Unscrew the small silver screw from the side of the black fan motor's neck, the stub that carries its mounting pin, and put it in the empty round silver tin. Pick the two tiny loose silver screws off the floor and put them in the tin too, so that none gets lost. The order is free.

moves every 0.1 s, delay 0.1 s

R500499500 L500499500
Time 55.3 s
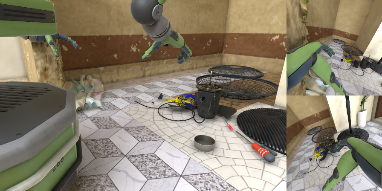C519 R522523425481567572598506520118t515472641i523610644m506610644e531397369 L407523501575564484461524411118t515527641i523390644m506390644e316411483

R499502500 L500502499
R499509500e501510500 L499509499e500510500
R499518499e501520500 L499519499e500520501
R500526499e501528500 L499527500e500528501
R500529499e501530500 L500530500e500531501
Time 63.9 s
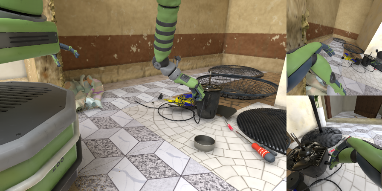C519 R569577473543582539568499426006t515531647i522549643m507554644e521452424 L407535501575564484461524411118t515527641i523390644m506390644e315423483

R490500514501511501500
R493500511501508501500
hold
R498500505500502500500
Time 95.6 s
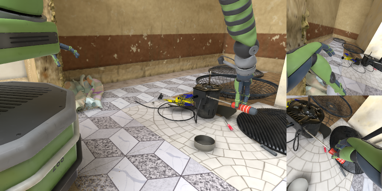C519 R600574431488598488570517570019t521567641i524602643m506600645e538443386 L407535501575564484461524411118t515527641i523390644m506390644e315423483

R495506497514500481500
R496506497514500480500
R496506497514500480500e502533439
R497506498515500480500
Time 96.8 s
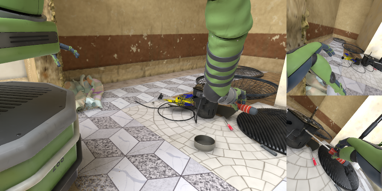C519 R601581431543586527560451563019t521567641i524602643m506600645e534474343 L407535501575564484461524411118t515527641i523390644m506390644e315423483

R499499502
R498498502
R498498503
R498498502
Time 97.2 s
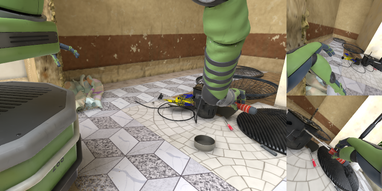C519 R600581432546584529558447562019t521567641i524602643m506600645e533476342 L407535501575564484461524411118t515527641i523390644m506390644e315423483

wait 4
R500499499
R502499498
hold
R502499498
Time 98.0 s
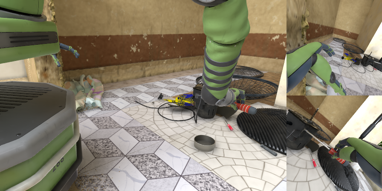C519 R600581432546584529558447561019t521567641i524602643m506600645e534476343 L407535501575564484461524411118t515527641i523390644m506390644e315423483

R500499499
R499499500
R498498502
hold
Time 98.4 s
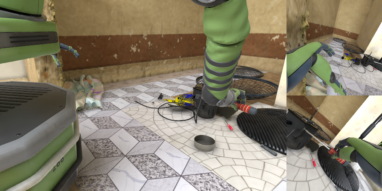C519 R601581432546584529558447562019t521567641i524602643m506600645e533476343 L407535501575564484461524411118t515527641i523390644m506390644e315423483

R498498502
hold
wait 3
R501498499
R502498498
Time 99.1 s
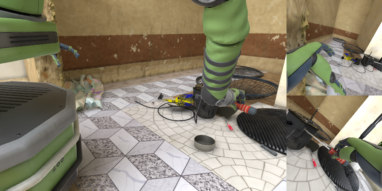C519 R600581432546584529559447561019t521567641i523602643m506600645e534476343 L407535501575564484461524411118t515527641i523390644m506390644e315423483

hold
hold
R500498499
R499498500
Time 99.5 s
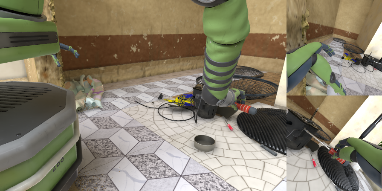C519 R601581432546584529558447562019t521567641i524602643m506600645e534476343 L407535501575564484461524411118t515527641i523390644m506390644e315423483

R498498501
R498498502
hold
R499498502
hold
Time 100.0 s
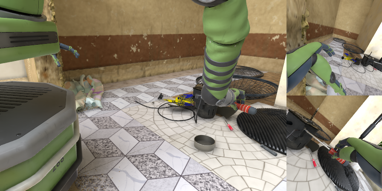C519 R600581432546584529558447562019t521567641i524602643m506600645e534476343 L407535501575564484461524411118t515527641i523390644m506390644e315423483

hold
R499498501
hold
hold
R500500500502500497500e496511495
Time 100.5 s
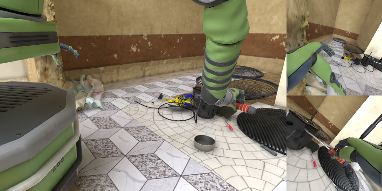C519 R600581433546584529558447562019t521567641i524602643m506600645e534476343 L407535501575564484461524411118t515527641i523390644m506390644e315423483

R500502501505500493500
R500507501511501485500
R502510502517501477500
R502513502521500471500
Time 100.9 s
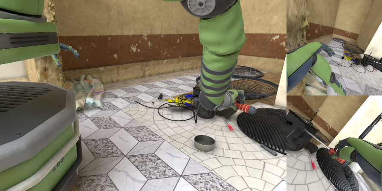C519 R601582433550580532555441559019t521567641i524602643m506600645e532481342 L407535501575564484461524411118t515527641i523390644m506390644e315423483

R503514503522500469500
R502512504521499472500
R502511504518499475500
R502508504516500478500
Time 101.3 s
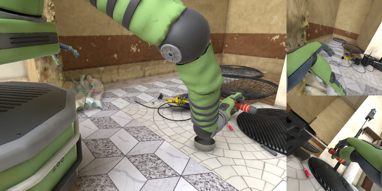C519 R604585435572550548531415541019t521567641i524602643m506600645e523502348 L407535501575564484461524411118t515527641i523390644m506390644e315423483

R500506504511500483500
hold
R498500502503500495500
hold
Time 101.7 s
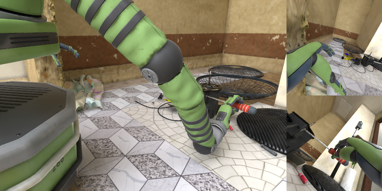C519 R604586436579531553516406531019t521567641i523602643m506600645e514516362 L407535501575564484461524411118t515527641i523390644m506390644e315423483

hold
hold
hold
R497497498497502504500
R492495496494503509500
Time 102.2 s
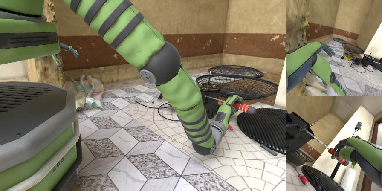C519 R604586436579530553515406530019t521567641i523602643m506600645e513517364 L407535501575564484461524411118t515527641i523390644m506390644e315423483

R490492495490504513500
R491490495488502516500
R493489496487501517500e521461455
R494488497487500519500e519460461
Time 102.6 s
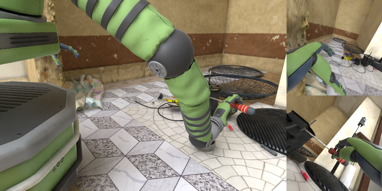C519 R602586435577543547527411537019t521567641i524602643m506600645e519509352 L407535501575564484461524411118t515527641i523390644m506390644e315423483

R495488497488499519500
R495488498488499519500
R496488498488499519500
R497488499487499519500
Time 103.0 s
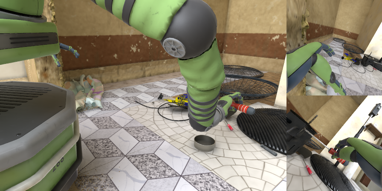C519 R600584434567563540543424548019t521567641i524602643m506600645e525497342 L407535501575564484461524411118t515527641i523390644m506390644e315423483

R498488499487500519500
R498488499487500519500
R497489500489500516500
R498492500493499511500
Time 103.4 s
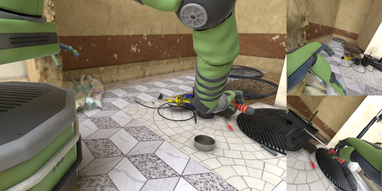C519 R599582433552580530557441557019t521567641i524602643m506600645e530484339 L407535501575564484461524411118t515527641i523390644m506390644e315423483

hold
hold
hold
hold
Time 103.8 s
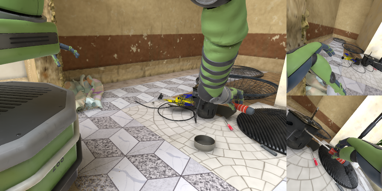C519 R598581432544586526562450561019t521567641i524602643m506600645e533477340 L407535501575564484461524411118t515527641i523390644m506390644e315423483

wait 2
R500498500501500498500
R500500501503500495500
R500505501509501486500
R501511501516501476500
